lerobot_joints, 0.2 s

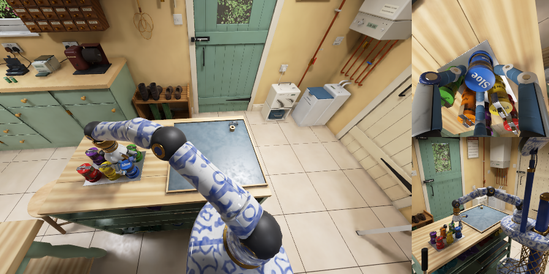R joints -45 59 27 54 -25 70 -54, 406 515 102, 2 1 -100, -52 85 0, 58, tips 0 -37 146, 32 18 146, -32 18 147. Torso joints 583. Base. Head -4 50. Camera 17 145 743, 64 -5 -77, -8 -100 0
{"j1.pos": -44.6, "j2.pos": 59.2, "j3.pos": 26.8, "j4.pos": 54.4, "j5.pos": -25.0, "j6.pos": 70.3, "j7.pos": -53.8, "grip.pos": 41, "thumb_x.pos": 0.0, "thumb_y.pos": -37.4, "thumb_z.pos": 146.2, "index_x.pos": 32.2, "index_y.pos": 17.9, "index_z.pos": 146.3, "middle_x.pos": -32.2, "middle_y.pos": 18.1, "middle_z.pos": 146.6, "t1.pos": 582.5, "forward.pos": 0.0, "left.pos": 0.0, "turn_left.pos": 0.0, "pan.pos": -4.4, "tilt.pos": 49.9}

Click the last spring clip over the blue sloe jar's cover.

{"j1.pos": -44.6, "j2.pos": 59.2, "j3.pos": 26.9, "j4.pos": 54.4, "j5.pos": -25.0, "j6.pos": 70.4, "j7.pos": -53.8, "grip.pos": 45, "thumb_x.pos": 0.0, "thumb_y.pos": -39.7, "thumb_z.pos": 146.2, "index_x.pos": 34.6, "index_y.pos": 19.9, "index_z.pos": 146.3, "middle_x.pos": -34.7, "middle_y.pos": 19.4, "middle_z.pos": 146.5, "t1.pos": 582.5, "forward.pos": 0.0, "left.pos": 0.0, "turn_left.pos": 0.0, "pan.pos": -4.4, "tilt.pos": 49.9}
